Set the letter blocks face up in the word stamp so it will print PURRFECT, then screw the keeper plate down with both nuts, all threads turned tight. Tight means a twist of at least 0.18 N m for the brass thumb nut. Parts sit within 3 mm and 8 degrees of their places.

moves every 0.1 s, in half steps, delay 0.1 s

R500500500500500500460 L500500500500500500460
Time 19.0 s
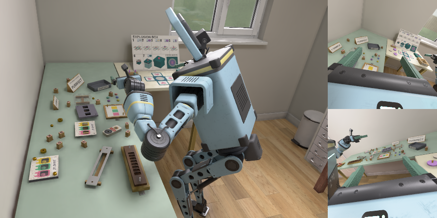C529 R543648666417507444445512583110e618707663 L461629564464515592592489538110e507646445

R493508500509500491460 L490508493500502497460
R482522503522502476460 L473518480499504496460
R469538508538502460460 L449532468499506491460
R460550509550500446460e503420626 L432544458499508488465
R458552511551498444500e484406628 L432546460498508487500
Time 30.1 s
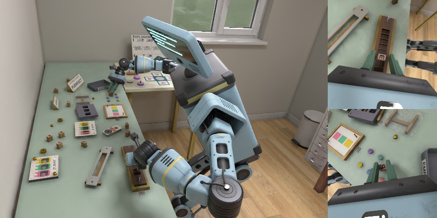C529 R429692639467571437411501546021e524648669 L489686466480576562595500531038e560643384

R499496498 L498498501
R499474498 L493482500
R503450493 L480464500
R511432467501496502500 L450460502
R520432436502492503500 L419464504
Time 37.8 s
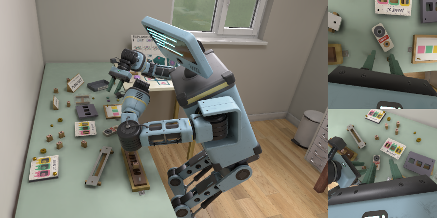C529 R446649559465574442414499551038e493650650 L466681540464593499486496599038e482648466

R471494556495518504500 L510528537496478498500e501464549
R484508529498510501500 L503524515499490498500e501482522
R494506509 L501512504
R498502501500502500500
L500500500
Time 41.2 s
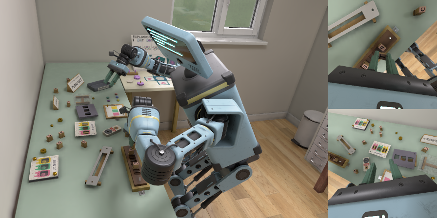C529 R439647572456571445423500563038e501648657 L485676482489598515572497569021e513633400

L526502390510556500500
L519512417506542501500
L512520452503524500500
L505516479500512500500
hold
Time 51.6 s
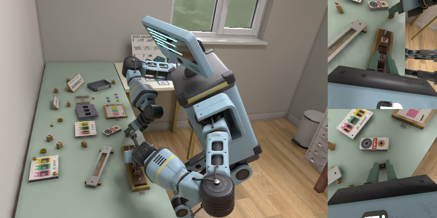C529 R471692532441576529544500590021e469623579 L486686475477565572595500531021e554640384

hold
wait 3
L500500500500500500517
hold
hold
hold
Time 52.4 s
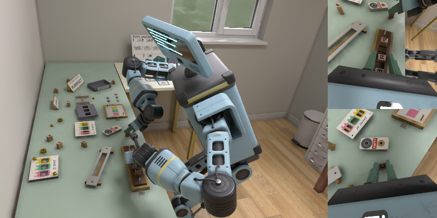C529 R471692532441576529544500590021e469623579 L486686475476564573595500531038e555639384

R500486500e501478502 L496488498
R500462500e510440497 L490470493e500496500
R501440484498488494500e519408499 L468458476e494492499
R506428461496466488500e518416514 L440460455e481498501
R510438436492446486500e510448527 L418464438
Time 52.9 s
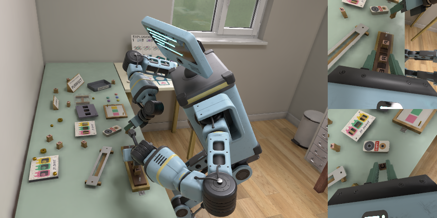C529 R471687532441576528543500590021e471612578 L484682474477565573595500531038e555638384

R513468419489432485500 L408470431
R513490412489424491500e494514522 L409472433
R516496409489422498500 L415476438
R519496410490420503500 L431486449
R519496407494420505500 L453498465
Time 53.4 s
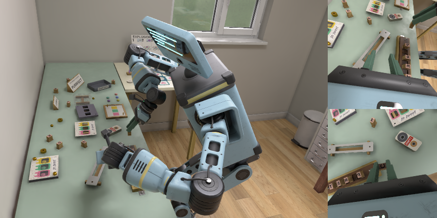C529 R475676510446582484481506598021e472607584 L460672456477564573595500530038e544641386

R521498406497418507500e498508497 L474508482
R525498405502418506500e501502484
R526498410505420504500e502502479
R526498417508424501500e503502473 L502500499
R524500424507428500500e504504468
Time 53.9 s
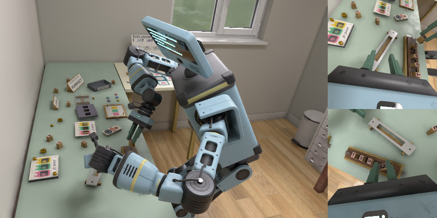C529 R482675485468581450419504558021e472609581 L453672451476564573595500530038e540642388

R522500432505434496500 L500500500
R521500438505438496500
R523500439502440496500
R523500436499438496500e497580458
R520504446495444496500e498596457
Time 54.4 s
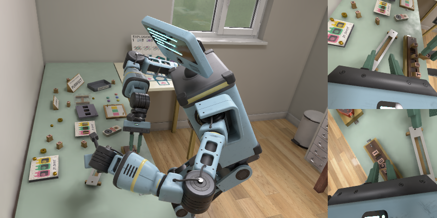C529 R488675467503583445400505502021e472614571 L453672451476564573595500531038e540642388

R515516462493458497500e503574466
R509518479494476499500
hold
R499502498
hold
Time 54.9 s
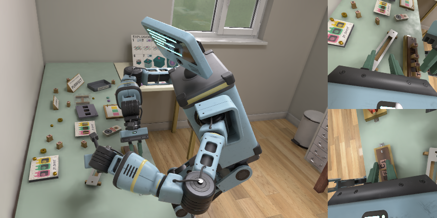C529 R492677458523581446405507470021e473630564 L453672451476564573595500530038e540643388

R500502500
hold
hold
hold
hold
R503510500
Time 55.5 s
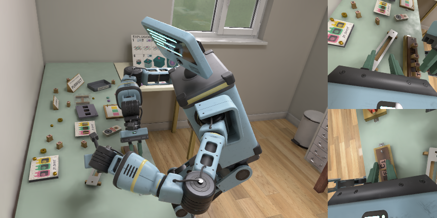C529 R492677458523581446405507470021e473630564 L453672451476564573595500531038e540643388

R504522502
R502530503
R500532503
R500526500
R499518498
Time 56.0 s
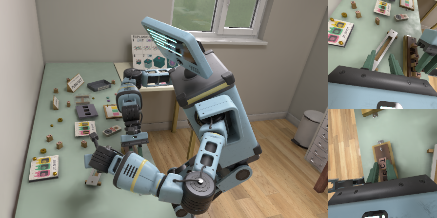C529 R492683458523581446405507470021e473633564 L453672451476564573595500531038e540643388

R499508496
R497504492498500501500
R498504494
R499508498494500502500
R500510503485500503500
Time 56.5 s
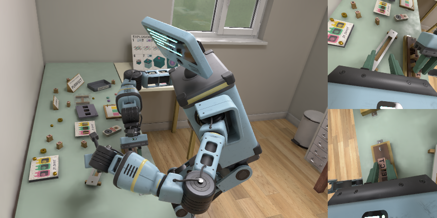C529 R492685457523581445405506470021e473634564 L454672451476564573595500530038e540643388

R502512506481500504500
R504506505485500503500
hold
hold
hold
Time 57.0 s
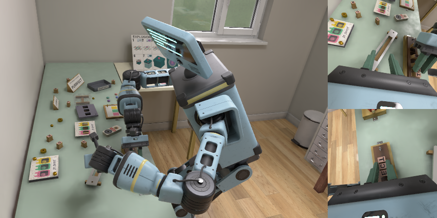C529 R492687458520574436405500470021e471637569 L453672451476564573595500531038e540643388

R502502499502498499517
hold
hold
hold
R497490510503504500500 L496500505499494498500
R492474526504510499500 L491502511495486496500
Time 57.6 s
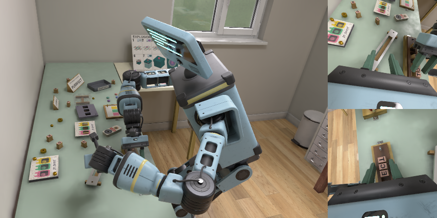C529 R492687458521575437405501469038e471638569 L453672451476564573595500531038e540643388

R481470556509524496500 L484506522490474493500
R468480592514538492500 L476508532489462491500e484484505
R461492617517548490500 L472508540489454491500e476484508
R460498623516550491500 L472508543489450491500e468490511
R461502620514550492500 L471508541491446491500e460502517
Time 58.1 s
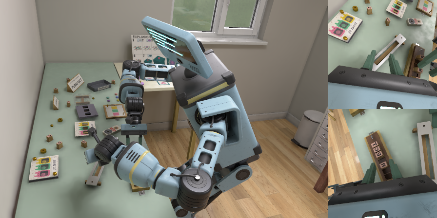C529 R486682476508580441400507495038e468627584 L448674457463572559583498555038e536640388

R460502623513554493500 L469506542493442493500e451504521
R459502624510556493500 L469508542495440496500e443502527
R458502629506556495500 L468506545496438498500e431508538
R457500632505558496500 L467504546499438498500e422516552
R456500631502558496500 L467506546501438502500e419516561
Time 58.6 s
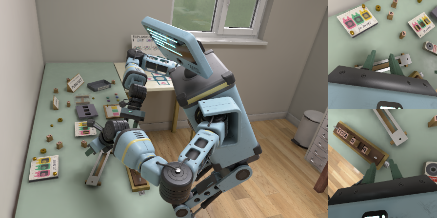C529 R475682510486585450411511544038e471620612 L440676469444578529544498590038e522641395

R456502631499558496500 L470508547501436502500e417514570
R459502634498558494500 L472508547501436502500
R460500633497556492500e567512602 L472506547501438502500
R461502630494556492500e574512599 L474508546501438502500
R461500630494556492500e581514592 L476506545500438500500
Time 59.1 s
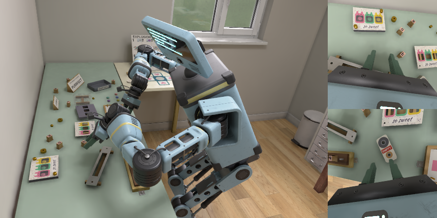C529 R463682545467586462447516583038e485621642 L432678481437577494488498599038e500645415

R462500631495556489500e583512581 L478506545499438498500e438482612
R463502630493554487500e584512568 L480508544496440498500e445458612
R463500630493554487500e581514557 L480506544494440502500e454446617
R465500632495556486500e574514548 L482506543491442504500e467450618
R464502635495556484500e566512536 L484510539490448507500e479460614
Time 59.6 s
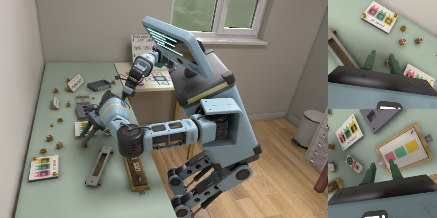C529 R453682580459588476497525597038e507625663 L426680493451577459436500577038e484639445

R466502633495556484500e554510527 L485516531491460509500e489474597
R466502631497556482500e540506518 L490520517495476506500e495484565
R468502629500558483500e525504511 L496520508498488504500e499492536
R468500629501558482500e511500505 L497512502e499498516
R467500632503558480500e500498500 Le500500503
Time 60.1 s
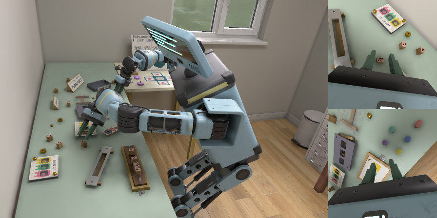C529 R443682616466594493551525583038e521628670 L423684500463571440415500552038e481633467

R469500634506560481500e486496495
R470502633510560483500e477494489
R469500631511560485500e468492486
R469498634513560488500e459490481
R467498632517560490500
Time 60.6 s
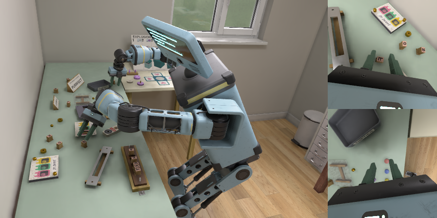C529 R434683652484598512590510543038e517626668 L423685500463571440415499552038e481633468

R470500628519560491500
R471504617520554493500
R475508602519544496500
R482518570514530499500
R488528538510516500500
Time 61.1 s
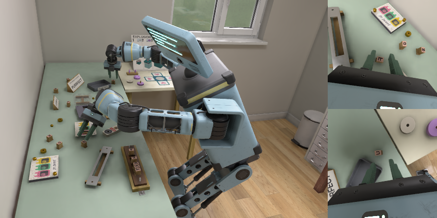C529 R427683685503595530600499493038e502626659 L423685500463571440415499552038e481632468

R493520515506506501500
R496508505
hold
hold
hold
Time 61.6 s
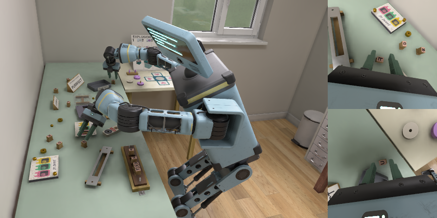C529 R425687690505594533599500486038e498628656 L423685500463571440415499552038e481632468

hold
L503514500500498500500
L503526500
L503532500499498498500
L500528500499498498478
L500518500500500500500
